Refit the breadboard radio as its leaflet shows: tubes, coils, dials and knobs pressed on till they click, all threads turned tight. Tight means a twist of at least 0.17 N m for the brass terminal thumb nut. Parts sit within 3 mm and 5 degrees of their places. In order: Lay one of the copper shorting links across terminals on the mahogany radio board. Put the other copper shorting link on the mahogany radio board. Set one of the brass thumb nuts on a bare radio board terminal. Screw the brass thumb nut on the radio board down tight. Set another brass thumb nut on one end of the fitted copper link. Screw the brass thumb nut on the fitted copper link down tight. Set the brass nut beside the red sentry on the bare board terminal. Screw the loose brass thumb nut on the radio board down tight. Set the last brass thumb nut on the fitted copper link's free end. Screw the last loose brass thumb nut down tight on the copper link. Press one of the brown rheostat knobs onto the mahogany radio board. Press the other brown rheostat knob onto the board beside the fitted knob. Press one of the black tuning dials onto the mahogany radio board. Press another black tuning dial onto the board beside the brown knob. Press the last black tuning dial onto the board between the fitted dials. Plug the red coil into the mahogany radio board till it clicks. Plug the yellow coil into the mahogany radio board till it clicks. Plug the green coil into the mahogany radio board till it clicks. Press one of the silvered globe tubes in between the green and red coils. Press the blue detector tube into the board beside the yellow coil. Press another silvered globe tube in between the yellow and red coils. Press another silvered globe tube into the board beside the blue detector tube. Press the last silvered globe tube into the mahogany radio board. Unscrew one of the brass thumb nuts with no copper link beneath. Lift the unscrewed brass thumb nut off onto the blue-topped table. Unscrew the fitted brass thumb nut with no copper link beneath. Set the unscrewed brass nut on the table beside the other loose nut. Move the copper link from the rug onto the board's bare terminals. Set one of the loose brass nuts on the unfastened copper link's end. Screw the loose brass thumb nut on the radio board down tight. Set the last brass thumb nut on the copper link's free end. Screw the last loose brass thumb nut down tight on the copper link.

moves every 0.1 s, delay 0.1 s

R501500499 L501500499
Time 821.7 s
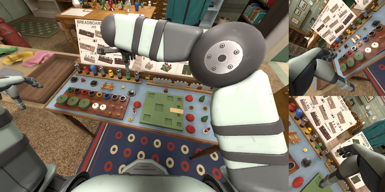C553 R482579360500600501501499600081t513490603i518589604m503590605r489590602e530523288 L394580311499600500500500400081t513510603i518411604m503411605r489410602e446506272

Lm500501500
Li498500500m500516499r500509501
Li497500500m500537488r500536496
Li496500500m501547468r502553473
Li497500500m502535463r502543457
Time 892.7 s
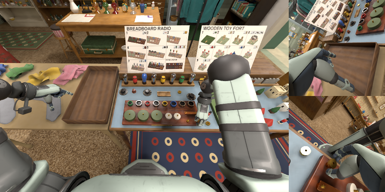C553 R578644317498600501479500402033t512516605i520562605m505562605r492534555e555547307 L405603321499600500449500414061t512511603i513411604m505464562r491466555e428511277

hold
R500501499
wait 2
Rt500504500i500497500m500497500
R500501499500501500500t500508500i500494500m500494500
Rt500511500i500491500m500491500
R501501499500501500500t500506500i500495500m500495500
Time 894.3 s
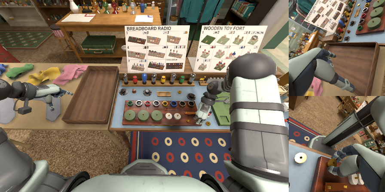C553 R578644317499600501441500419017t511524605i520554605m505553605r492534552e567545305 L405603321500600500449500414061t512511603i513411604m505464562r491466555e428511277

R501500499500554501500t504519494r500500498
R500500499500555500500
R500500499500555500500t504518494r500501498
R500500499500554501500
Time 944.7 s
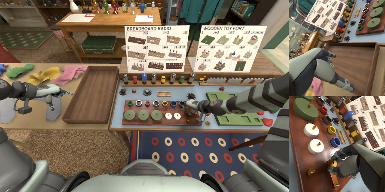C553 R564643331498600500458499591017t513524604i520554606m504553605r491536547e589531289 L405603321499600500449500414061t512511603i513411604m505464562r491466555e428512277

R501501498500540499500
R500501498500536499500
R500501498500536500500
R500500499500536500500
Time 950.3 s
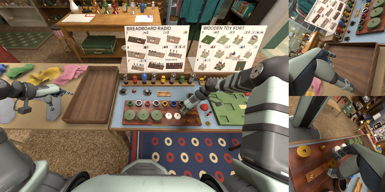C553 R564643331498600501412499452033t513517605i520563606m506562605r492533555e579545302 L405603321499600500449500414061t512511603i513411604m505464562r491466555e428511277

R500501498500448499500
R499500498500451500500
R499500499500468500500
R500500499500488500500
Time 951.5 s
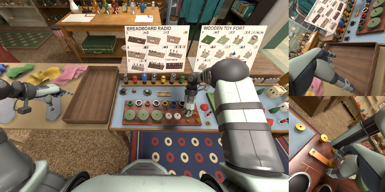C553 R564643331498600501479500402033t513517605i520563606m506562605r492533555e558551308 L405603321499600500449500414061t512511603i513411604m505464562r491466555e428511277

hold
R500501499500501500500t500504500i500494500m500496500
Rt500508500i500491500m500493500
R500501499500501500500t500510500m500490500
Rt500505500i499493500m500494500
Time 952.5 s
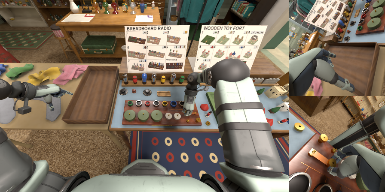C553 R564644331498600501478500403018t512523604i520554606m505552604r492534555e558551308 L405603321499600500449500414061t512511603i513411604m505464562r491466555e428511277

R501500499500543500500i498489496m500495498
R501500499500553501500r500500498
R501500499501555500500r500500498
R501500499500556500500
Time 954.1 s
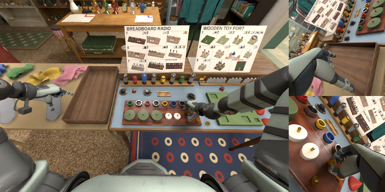C553 R564644331498600500491500600016t512524604i521554605m505552604r492535547e582529291 L405603321499600500449500414061t512511603i513411604m505464562r491466555e428512277

R498501498500536500500
R498500498501538500500e446503512
R498500498501539499500
R498500499500543499500e461509507
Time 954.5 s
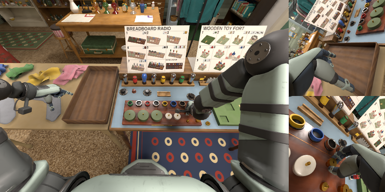C553 R564644330498600500543500590016t512525604i520555606m505552604r492536547e561529297 L405603321499600500449500414061t512511603i513411604m505464562r491466555e428511277

R498500499500549500500
R499500499500540500500
R499500499500520499500
hold
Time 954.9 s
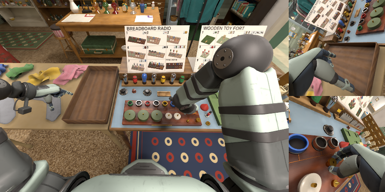C553 R564644330498600501587501549016t512525604i520555606m505552604r492536547e549532300 L405603321499600500449500414061t512511603i513411604m505464562r491466555e428511277

hold
R499500500500518500500t505520493i498484494m500493497
R499500500500535500500t505526490i498481493m500490496
R499500501500543500500t505527489
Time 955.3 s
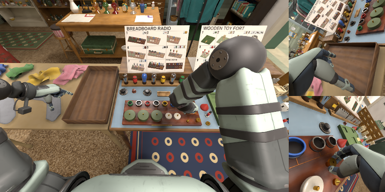C553 R564644330499600500593501537016t512525604i520555606m505552604r492536547e547534301 L405603321499600500449500414061t512511603i513411604m505464562r491466555e428511277

R499500501501544500500t506527489i497481493
R499500501501545500500t508526489m499489495
R499500501500542501500t510526489
R500500501500527501500t512526489
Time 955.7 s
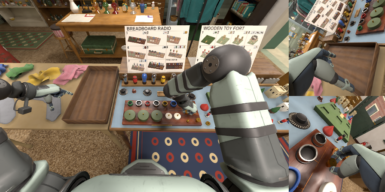C553 R564644330500600501597501475015t508526603i522553605m505553605r492536547e547540304 L405603321499600500449500414061t512511603i513411604m505464562r491466555e428511277

R500500501
hold
Rt514524490m501490496
R501500501500503500500t514522491m501491496
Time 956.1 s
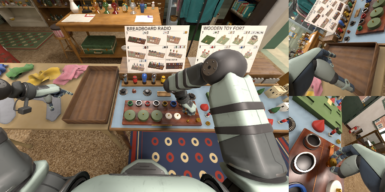C553 R564644331499600500588501453013t507527603i523553606m504552604r492536547e549543305 L405603321499600500449500414061t512511603i513411604m505464562r491466555e428511277

R501500501500516500500t515522491
R501500502500529500500t513522491i494483493
R502500502500536500500t511521492
R502501502501535500500
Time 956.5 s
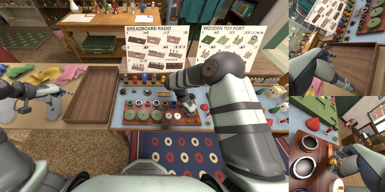C553 R564644331499600500577501436015t512526604i522554606m505553605r492536547e550546307 L405603321500600500449500414061t512511603i513411604m505464562r491466555e428511277

R502500502501523500500t511524490i497481493m500489495
Rt512526489m499488495
Rt513526488i497480492
hold
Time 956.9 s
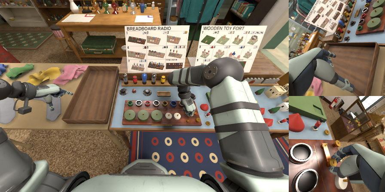C553 R564644331499600500552500414016t510525604i521554606m505554605r492536547e554550308 L405603321499600500449500414061t512511603i513411604m505464562r491466555e428511277

Rt510520492i497485494m500491496
R502501501501497500500t504507499i499494499m501497499
R502500501501493500500t500499500i501500500m501500500
Ri500501500m500501500
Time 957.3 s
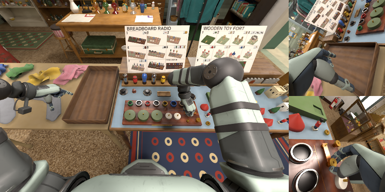C553 R564644331499600500553501415016t510525604i521555606m505554605r492536547e554550308 L405603321500600500449500414061t512511603i513411604m505464562r491466555e428511277

R503499501t501499500
R506492499500503500500t501499500i500501500m500501500
R512484495500506500500t501497500i500502500m500502500
R525483487500505500500t502494500i499506499m500506499r500499502
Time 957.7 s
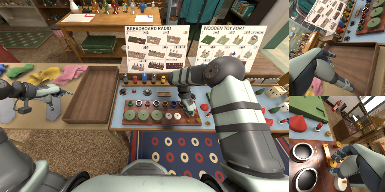C553 R565642331500600501555501417021t510523604i521556606m505556606r492536547e554548307 L405603321500600500449500414061t512511603i513411604m505464562r491466555e428511277

R536488480500499500500t502492500i499508499m500509499r500498505
R533494482500483500500i499506500m500506500r500498506
R524498487500465500500r500498505
R514499492500454500500r500499504
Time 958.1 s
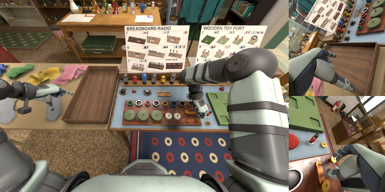C553 R577637325499600501560501420035t512516604i521564605m505564605r492534551e563540304 L405603321499600500449500414061t512511603i513411604m505464562r491466555e428511277

R509499494500450500500
R508500495500449500500t501500501
R509500495501448500500
R509500495501448500500r500500501
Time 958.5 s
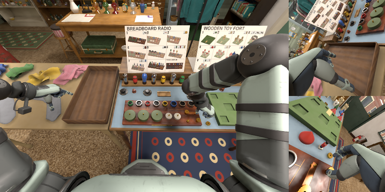C553 R582637323498600500598502478037t512515604i520565606m505564605r492533555e563531298 L405603321500600500449500414061t512511603i513411604m505464562r491466555e428511277

R508500496501449500500
R508500497501451500500
R508500497501453500500
R507500497501458500500
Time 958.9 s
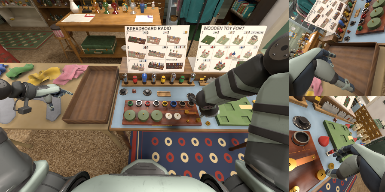C553 R585636321498600501586501551037t513515605i520565606m505564605r492533556e570524292 L405603321500600500449500414061t512511603i513411604m505464562r491466555e428511277

R506500497501463499500e555497466
R506500497500466499500e545498465
R506500497500466500500e541500463
R505500498500465500500e532502468
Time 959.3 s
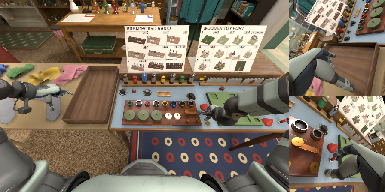C553 R587636320499600501541500591037t513515605i520565606m505564605r492533556e595523276 L405603321500600500449500414061t512511603i513411604m505464562r491466555e428511277

R504500498501464500500e522503477
R505500498501460500500e520506480
R506500498501453500500e521510481
R507501497500449500500e517511489
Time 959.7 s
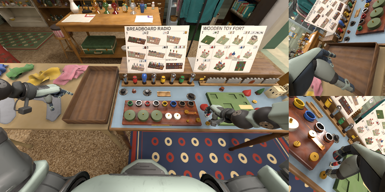C553 R589636319498600501495499600037t513515605i520565606m505564605r492533556e602524269 L405603321500600500449500414061t512511603i513411604m505464562r491466555e428512277

R508501496500447500500
R508501496500447500500
R507501496500448500500
R506501496500451500500
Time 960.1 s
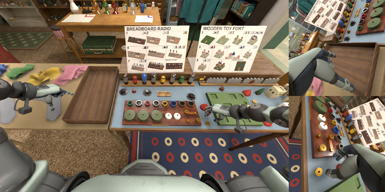C553 R592636319498600501428498570037t513515605i520565606m505564605r492533556e607530268 L405604321499600500449500414061t512511603i513411604m505464562r491466555e428512277

R505502495500454500500
R504505496500464500500
R502509497500477500500
R500509498500488500500
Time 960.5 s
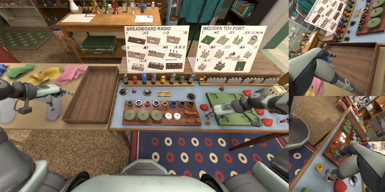C553 R595637317499600501401498512037t513515605i520565606m505564605r492533556e604535278 L405604321499600500449500414061t512511603i513411604m505464562r491466555e428512277

hold
R500502499
hold
hold
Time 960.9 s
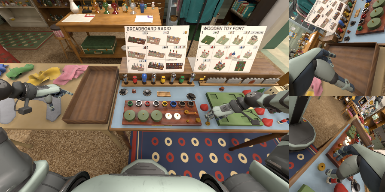C553 R595639317499600501400499501037t513515605i520565606m505564605r492533556e603537281 L405604321499600500449500414061t512511603i513411604m505464562r491466555e428512277

R499506500
R500515500
R500522500
R500524500
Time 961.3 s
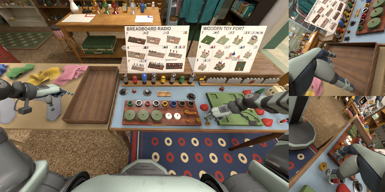C553 R595643317499600501400499502037t513515605i520565606m505564605r492533556e604540282 L405604321499600500449500414061t512511603i513411604m505464562r491466555e428512277

R500522500
R500518499500501500500
R499514499
R500511499500500500500
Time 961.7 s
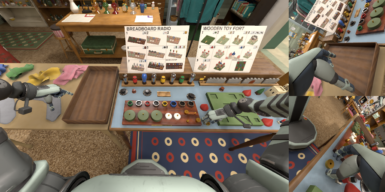C553 R595652317498600501400498503037t513515605i520565606m505564605r492533556e605547285 L405604321499600500449500414061t512511603i513411604m505464562r491466555e428512277

R500507500
Rm501501500
hold
R499501499
Rt500501500i500498500m500501501
Rt500505499i500495499m500497500
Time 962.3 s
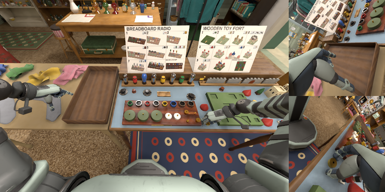C553 R595654317498600501400498502036t513515605i520565606m505563605r492533556e605549286 L405604321499600500449500414061t512511603i513411604m505464562r491466555e428512277

R499500498t500508500i500492500m500493500
R500500499500501499500t500511500i500490500m500490500
R500500499t500501500i500499500m500499500
Rt500506498i499497499m500497499r500501499
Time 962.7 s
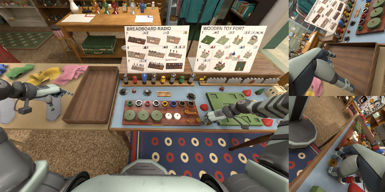C553 R595654317499600501400499503021t513522605i521556606m505556606r492533556e605549286 L405604321499600500449500414061t512511603i513411604m505464562r491466555e428512277

Rt501512496i499495498m500495497r500500497
Rt501516495i499491498m500492497
Rr500500498
Rt501513496r500500498
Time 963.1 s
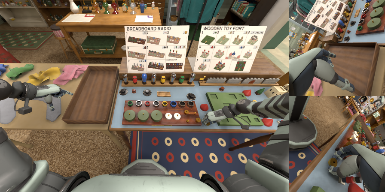C553 R595654317499600501400499503018t513525604i520556605m506555604r492534553e605549286 L405604321499600500449500414061t512511603i513411604m505464562r491466555e428512277

Rr500500498
R500494500r500500498
R499485500500499501500r500500498
R494476500
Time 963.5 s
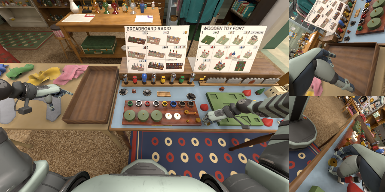C553 R595652317499600501400499503018t512525604i520556605m506554604r492534551e605548286 L405604321499600500449500414061t512511603i513411604m505464562r491466555e428512277

R486469500r500500498
R475468500
R465471500e483469494
R458478501t502514496r500501499e481474496
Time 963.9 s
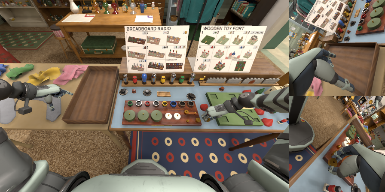C553 R587639317498600501400498502018t512525604i520556605m506554604r492534549e601537283 L405604321499600500449500414061t512511603i513411604m505464562r491466555e428512277

R454484502e480479500
R456493501e481486505
R460501501500499500500e484493508
R472510500r500501499
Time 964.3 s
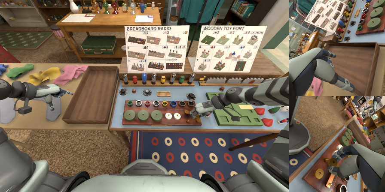C553 R569633318498600501400498502018t512525604i520556605m506554604r492535548e593528283 L405603321499600500449500414061t512511603i513411604m505464562r491466555e428512277

R486516500
R495514499
R499507499
R500502499
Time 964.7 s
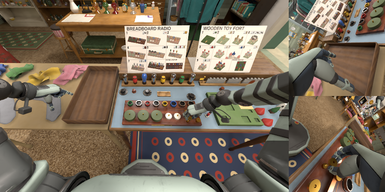C553 R563638318498600500400498501018t512525604i520556605m506554604r492536547e590531287 L405603321499600500449500414061t512511603i513411604m505464562r491466555e428512277

hold
hold
R501503500
R502508500501500500500
R502510500
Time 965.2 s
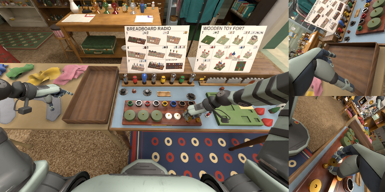C553 R563639319498600501400498501018t512525604i520556605m506554604r492536547e591532288 L405603321499600500449500414061t512511603i513411604m505464562r491466555e428511277

R501509499
R500507499
R500507499
R500505499
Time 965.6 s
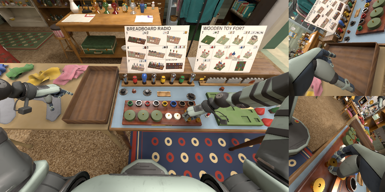C553 R564643319498600501400498501018t512525604i520556605m506554604r492536547e591535290 L405603321499600500449500414061t512511603i513411604m505464562r491466555e428512277

hold
hold
R500500499500523499500t503515495i498491497r500501500
R499500499500547500500t503516495m499493498
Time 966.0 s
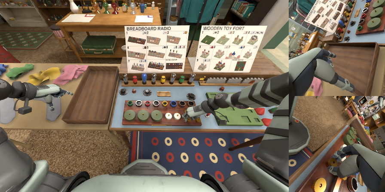C553 R564644319499600501400499505018t512525604i520556605m506554604r492536547e591535290 L405603321499600500449500414061t512511603i513411604m505464562r491466555e428511277

R500499499500556500500i498491497
R500499499500556500500
R499500499500557500500
R499500499501555500500
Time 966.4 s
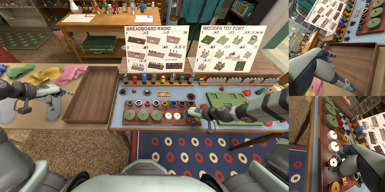C553 R564643318499600500435499576017t512524604i520555605m505553605r492537547e598532282 L405603321499600500449500414061t512511603i513411604m505464562r491466555e428512277

R500500499501546500500
R499500499501535500500
R499500499500530500500
R499500499500529500500
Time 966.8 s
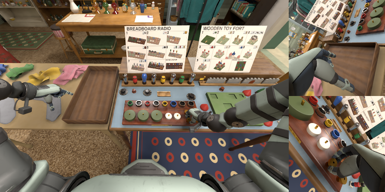C553 R564643318499600501491499600017t512524604i520555605m505553605r492537547e590530287 L405603321499600500449500414061t512511603i513411604m505464562r491466555e428512277

R499500499500528500500
R499500499500527500500
R499500500500527499500
R499500499500529499500e434505504
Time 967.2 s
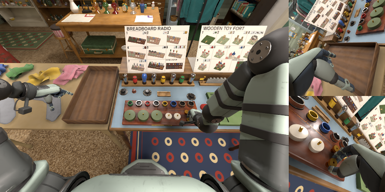C553 R564643317498600501531500595017t512525604i520555605m505553605r492537547e563527295 L405603321499600500449500414061t512511603i513411604m505464562r491466555e428511277

R500500499500534500500e459507501
R500501500500541500500e472506500
R500500500500547499500e481505500
R499500500500553499500e497506503
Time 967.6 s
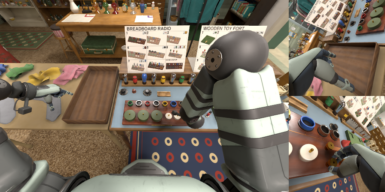C553 R564644317498600500574501567017t512525604i520555605m505553605r492537547e543529297 L405603321499600500449500414061t512511603i513411604m505464562r491466555e428511277

R500500500500557500500
R500500500500558500500
R500500500500558500500
R500500500500558500500
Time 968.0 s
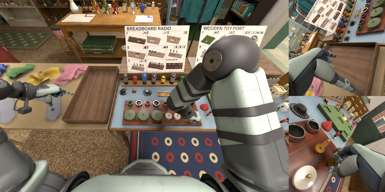C553 R564644317499600501600501493017t512525604i520555605m505553605r492537547e543532299 L405603321500600500449500414061t512511603i513411604m505464562r491466555e428511277

R500500500500558500500
R500500500499557501500
R500500500499557501500
R500500500500558501500
